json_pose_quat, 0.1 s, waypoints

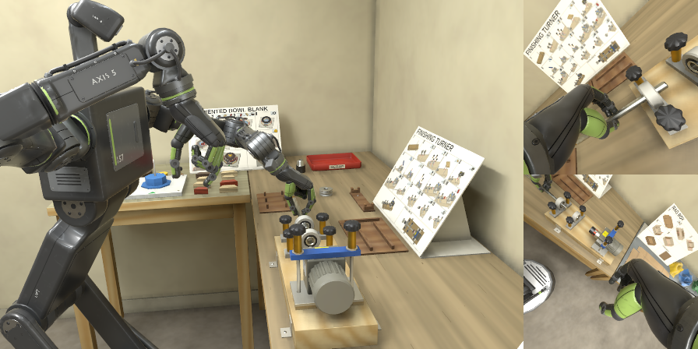R 386 -300 1168, -33 -10 -94, 90 27 -34, 26, tips 15 18 124, 15 75 126, 7 44 74, -10 40 66, -22 39 60. L 516 174 914, -2 2 -100, -96 -27 1, 9, tips 15 -35 124, 23 -59 125, 7 -59 125, -10 -43 56, -22 -41 51. Base. Camera 677 -1043 1407, -21 93 -29, 98 20 -5
{"right": {"position": [0.386, -0.300, 1.168], "rotation": [0.102, -0.587, -0.791, 0.140], "gripper": 0.026, "thumb": [0.015, 0.018, 0.124], "index": [0.015, 0.075, 0.126], "middle": [0.007, 0.044, 0.074], "ring": [-0.010, 0.040, 0.066], "little": [-0.022, 0.039, 0.060]}, "left": {"position": [0.516, 0.174, 0.914], "rotation": [0.002, -0.797, 0.604, 0.012], "gripper": 0.009, "thumb": [0.015, -0.035, 0.124], "index": [0.023, -0.059, 0.125], "middle": [0.007, -0.059, 0.125], "ring": [-0.010, -0.043, 0.056], "little": [-0.022, -0.041, 0.051]}, "base": [0.000, 0.000, 0.000]}

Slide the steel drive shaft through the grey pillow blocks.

{"right": {"gripper": 0.027, "thumb": [0.015, 0.019, 0.124], "index": [0.015, 0.076, 0.126], "middle": [0.007, 0.044, 0.073], "ring": [-0.010, 0.040, 0.065], "little": [-0.021, 0.040, 0.059]}, "left": {"position": [0.518, 0.164, 0.915], "rotation": [0.003, -0.797, 0.604, 0.011], "gripper": 0.000, "thumb": [0.018, -0.062, 0.113], "index": [0.021, -0.047, 0.121], "middle": [0.005, -0.044, 0.118], "ring": [-0.010, -0.044, 0.055], "little": [-0.021, -0.040, 0.052]}}
